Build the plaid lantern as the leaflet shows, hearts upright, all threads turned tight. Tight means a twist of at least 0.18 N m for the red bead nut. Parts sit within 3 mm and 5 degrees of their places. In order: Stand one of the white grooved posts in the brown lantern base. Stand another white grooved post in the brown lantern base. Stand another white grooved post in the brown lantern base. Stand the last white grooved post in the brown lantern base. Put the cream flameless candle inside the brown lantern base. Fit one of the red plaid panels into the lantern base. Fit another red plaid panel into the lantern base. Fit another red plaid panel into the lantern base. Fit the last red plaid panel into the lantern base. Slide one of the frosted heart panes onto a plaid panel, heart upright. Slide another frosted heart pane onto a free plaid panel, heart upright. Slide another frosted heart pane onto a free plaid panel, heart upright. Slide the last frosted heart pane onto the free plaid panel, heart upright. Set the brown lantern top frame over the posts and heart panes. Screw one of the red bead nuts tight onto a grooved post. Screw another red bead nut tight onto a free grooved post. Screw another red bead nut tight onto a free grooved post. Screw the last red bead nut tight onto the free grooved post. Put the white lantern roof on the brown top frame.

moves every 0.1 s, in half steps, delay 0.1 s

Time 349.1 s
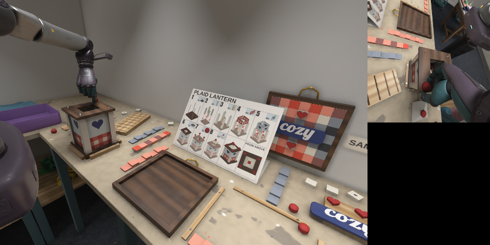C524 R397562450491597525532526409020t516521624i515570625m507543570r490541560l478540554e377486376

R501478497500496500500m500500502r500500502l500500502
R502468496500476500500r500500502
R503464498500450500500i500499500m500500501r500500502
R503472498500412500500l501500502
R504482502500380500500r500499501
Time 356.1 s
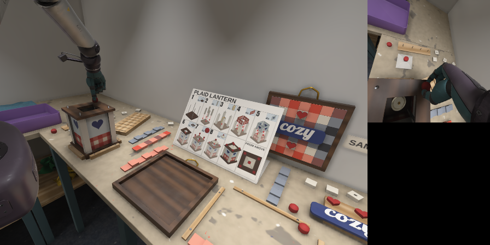C524 R397562451509597476465525590010t517529624i515563625m506545563r490543556l478542551e410457365

Rt499500500i499500500
Rt501497500i492502499
Rt502496500i498504500
Rt502494500i498507500m500499503r500499502l500499501
Rt500495500i497508500m500499506r500496504l500500503
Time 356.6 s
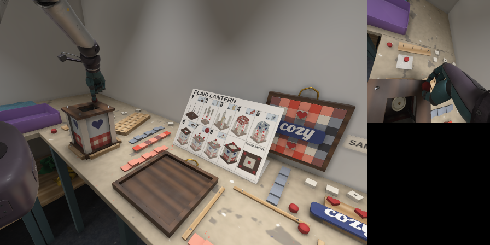C524 R397562451509597476465525590014t516526624i517565625m506545563r490543556l478542551e410457365

Rt499497500i497509500m500500506r500499505l500499503
Ri498509501m500500506r500499503l501498506
R502496499i498509501m500500505r499501504
R501486497i498509502m500499504l500500503
R501474497500488500500m500500502r500501503l500500502
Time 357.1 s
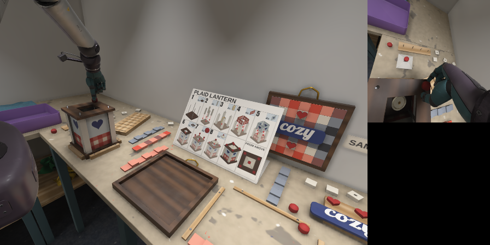C524 R397562450509597476465526590020t516521624i515570624m506543571r490541561l478539557e410457365

R499464496503468501500i499506501m500500502r500500502
R498464494507434503500i501497500
R497476492509400506500i501494499r500499501e580518512
R499488491508374509500i501494499r500499501e590542527
R500494493508362512500i501497500
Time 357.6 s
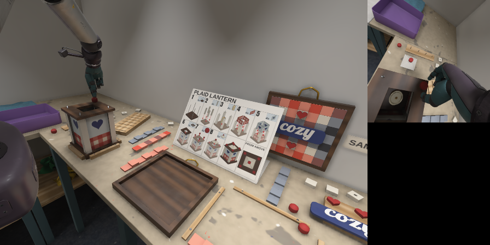C524 R397557450515597482440523576023t516521624i514575626m506543574r490541565l478539559e417456364

R501496494505356516500r500499501
R501496494504356517500
R503504493501368516500
R504514495499388513500
R504524495498422508500
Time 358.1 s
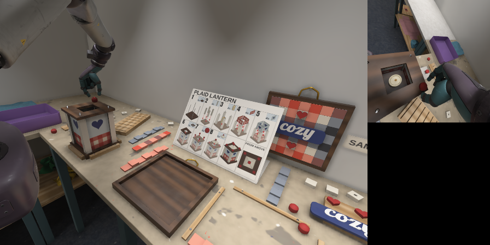C524 R397556450514599501401514493022t516521624i515572626m506543574r490540566l478539559e430471373

R501530494498454504500
R501528494
R499520496
R501512497
hold
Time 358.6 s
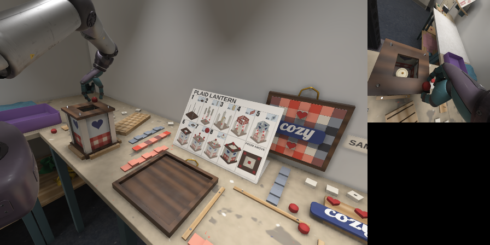C524 R397562450510599505409511459022t516521624i515572626m506543574r490540566l478539559e430481379

hold
hold
hold
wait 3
R498500497t500504501i500494500
R497500495t500504500
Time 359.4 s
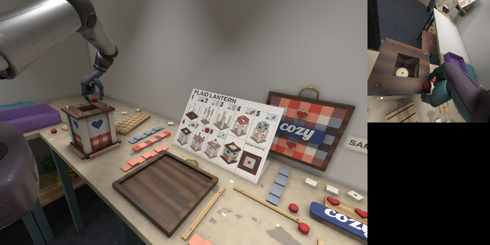C524 R397562450509599504409510459022t516521624i515572626m506543574r490540566l478539559e429482380

Rt500504500i500494500
Rt500505500i500495500
hold
R501500497500504500500t499504500
R501500497500520500500t500506498i501491497m500500499r500500499
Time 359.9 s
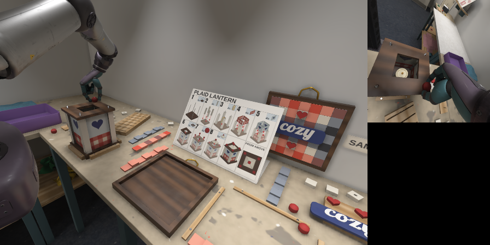C524 R397562450510599504409510459013t516527625i515566626m506543574r490540566l478539559e429481379

R499500498500540500500t501513496i502485495m500500497r500500497l501500498
R499500498500570500500t501514496i502484495
R500498500502594499500t502517495i502483495m500500497r500500497l501501497
R502498499503612501500t503523492i504478492m500500497r500500497e507418448
R502498499503616501500t503520493i503482493m500500497l501500498
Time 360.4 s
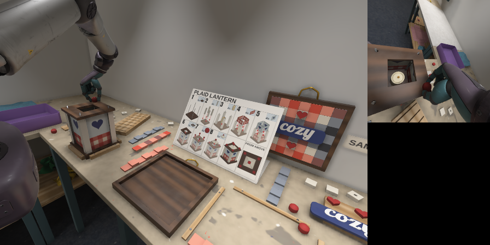C524 R396563450510599500401510489010t515528624i515563625m507543571r490540563l479540557e432475376

R502498499501602502500t503515495i502486495m500500497r500500497l500500498
R503498498500580500500t504510497i500491497m500500497l500500498
R503496498502550499500t504509498i500492498m500500497r500501497l500500498
R503496498502526499500t505513497i501489497m500500497l500501498
Rt505516496i502484495m500500497r500501498l500501498
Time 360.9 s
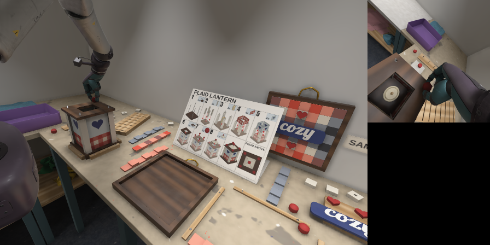C524 R396563450508599494415510552010t514528624i516563625m507543566r490540559l479540553e430462367

Rt505518495i502482494m500501498r500501498
R501498497l500501499
Rt504517495m500501499r500501499
Rt505527490i505473489m500501500r499502500
Rt507540480i509461478
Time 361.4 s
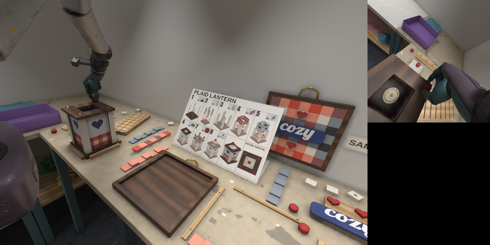C524 R396563450508599494417510555010t515529624i515563625m507544563r490541556l478542551e429461366

Rt507541479i509460477
Rt507542478i509459476
R501496497500516500500r500500499
R501498497500544500500
R502498499499570498500
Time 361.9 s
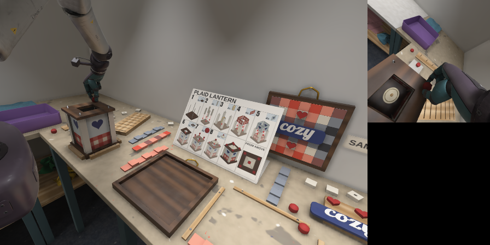C524 R397563450508600494418510556009t516530624i515563625m507545563r490543556l478542551e429461366

R502498499499586498500
R502498499499592498500
R503498498502594499500
R503498498502578499500
R502496496502550499500
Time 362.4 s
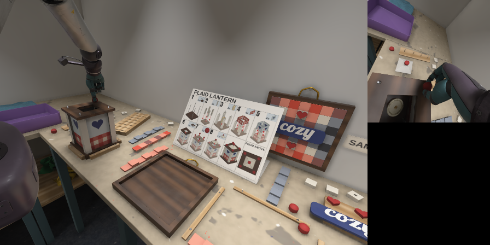C524 R396563450504599490460511591009t514530624i516563625m507545563r490543556l478542551e415454362

hold
hold
hold
hold
R501498497499530498500t511541478m500500499
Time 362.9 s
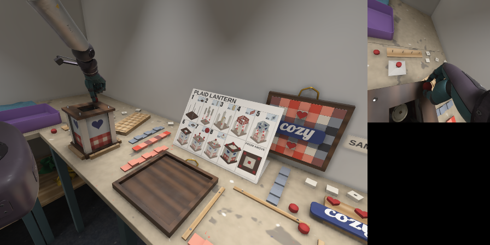C524 R397563450501600490480510598009t513530624i516563625m507545563r490543556l478542551e406452360

R502500496497560499500
R499498496497584499500
R499498496500592500500e328542481
R504498495499594498500
R507498496501590497500t498526485i507471481
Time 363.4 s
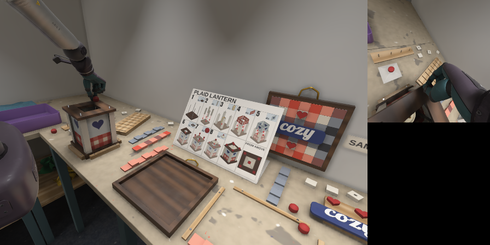C524 R396563450497599489517511598000t524545619i517551621m507545562r490543556l478542551e387455358

R507498496501566497500t496524487i506471482
Rt488488507i498509504m499499512r500498510l501497508
Rt490500503i500499501m500499509r500498508l501497506
Rt488481509i497516507m500499509r500499508l501498507
R507500496t488483507i498512505r500500502l500500502
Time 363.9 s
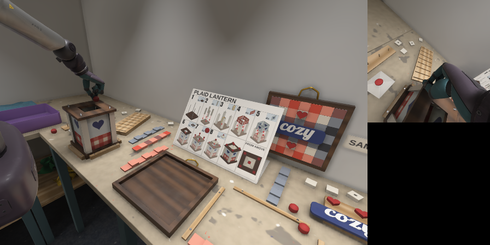C524 R396562450494599492555510583000t528552617i518546620m506544571r490541563l479539557e368464355

Rt487484506r500500502l500500502
R501498497500500500500t489485504i498511504
Rt490485504
Rt491485504i497512504
Rt492490503
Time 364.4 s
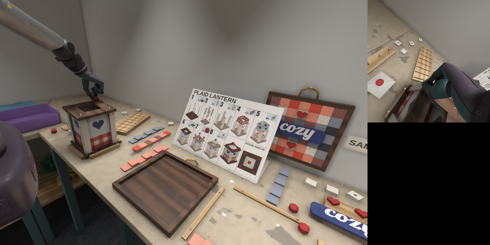C524 R395562450494599492555510583000t525544621i517551624m507543574r490541566l478539560e367464355

Rt497497501i498508502
R508502497t498497500i498511501
Rt499486500i498525501
Rt499487500i498528500
Ri498523499
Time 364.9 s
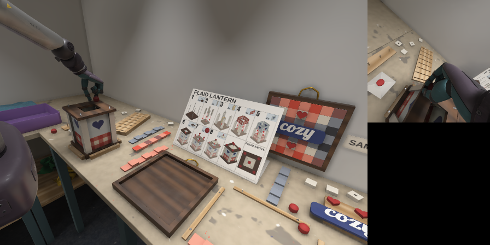C524 R395562451494600492555510583008t516530624i516562625m507543574r490541566l478539560e367464355

Ri500504499
Ri501494500
Ri501491501
hold
hold
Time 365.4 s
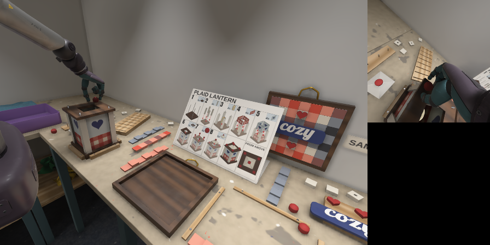C524 R396562450494599492555510583025t516520624i515576625m507543574r490541566l478539560e367464355

hold
Ri500499500
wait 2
R501496497
hold
R501488497
R501478497
